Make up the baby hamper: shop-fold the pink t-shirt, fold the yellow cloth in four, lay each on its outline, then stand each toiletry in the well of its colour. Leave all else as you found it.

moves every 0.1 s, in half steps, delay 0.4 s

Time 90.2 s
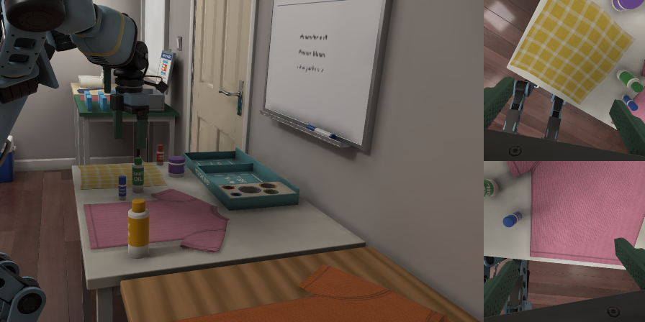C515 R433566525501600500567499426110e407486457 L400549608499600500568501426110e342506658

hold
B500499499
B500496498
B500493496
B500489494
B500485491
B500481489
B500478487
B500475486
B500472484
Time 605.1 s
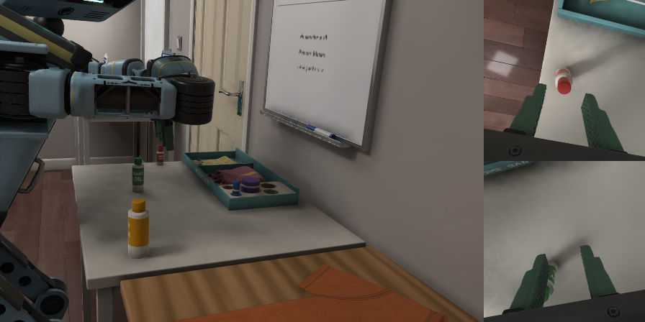C515 R450578564511599505538500408037e474531491 L430591643510599504538500408042e350536664

R466504506 L503516501
R470508504 L500520500
R472512505 L500522500
R474512505499498498500 L500522500
R478512503 L500520500
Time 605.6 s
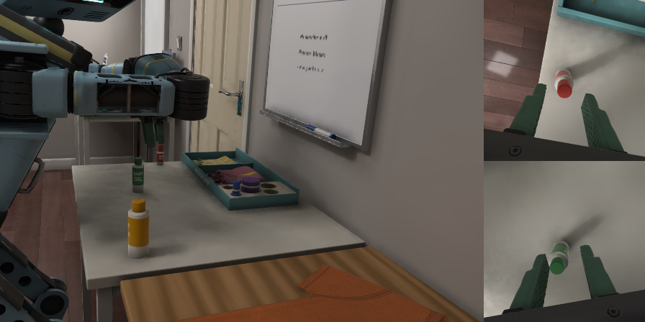C515 R437577567515599506538500407037e470531500 L430594643510599504538500408042e350537664

R484510501502500499500 L500514500
R490506501 L500510500
R496502501
L500502500
hold
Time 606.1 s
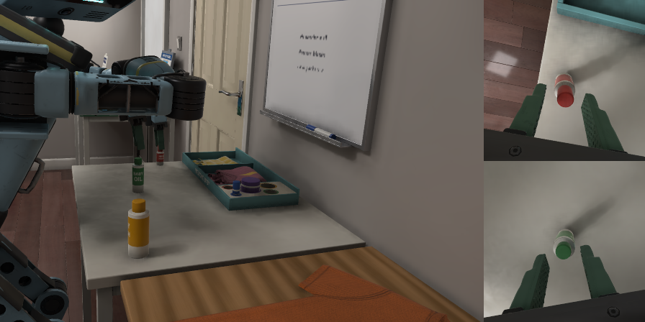C515 R430580569516599506539500408037e468532505 L430600643510599504538500408042e351538664

hold
R502504499500500500504
R502506499499500498507
R502512499
R501516502500500500504
R503520501
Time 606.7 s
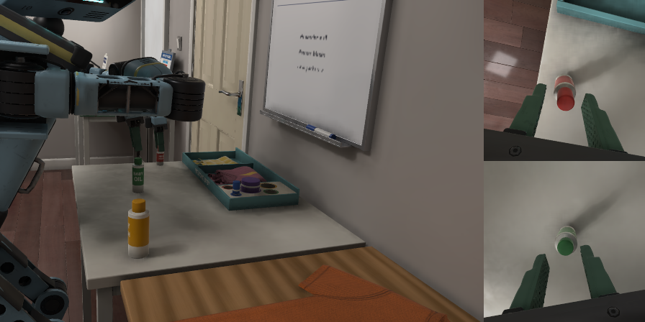C515 R428581569516598507539500408037e467533505 L430602643510599504538500408042e351539664

R503520501500502500504e501504497
R503522501
R503522501
R500524500
R502524499
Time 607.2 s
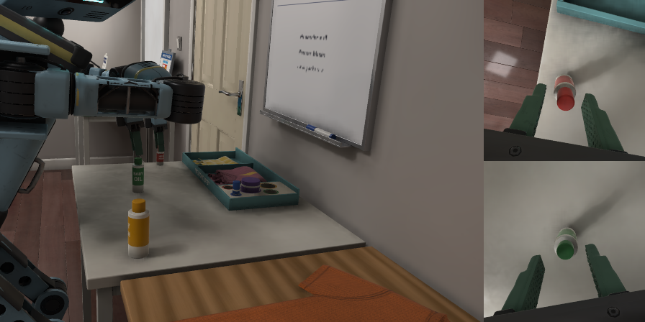C515 R428584569516598507539500408048e467535505 L430602643510599504538500407042e351539664

R502528499
R500530500
R501530502
R500528500
R500520500
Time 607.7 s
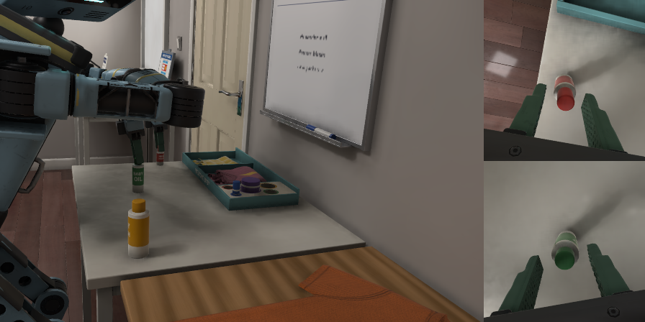C515 R429590569517598507538500407052e467537505 L430602643510599504538500408042e351539664

R502514499
hold
R500502500
hold
hold
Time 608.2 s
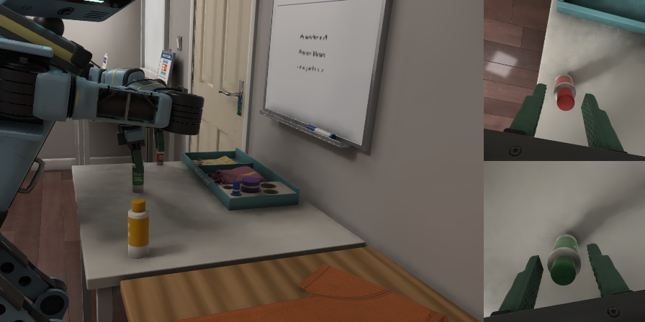C515 R429598569517598507538500407052e467542504 L430602643510599504538500407042e351539664

R500500500500500500496 L500500500500500500496
hold
R500500500500500500496 L500500500500500500496
hold
R500500500500500500496 L500500500500500500496
hold
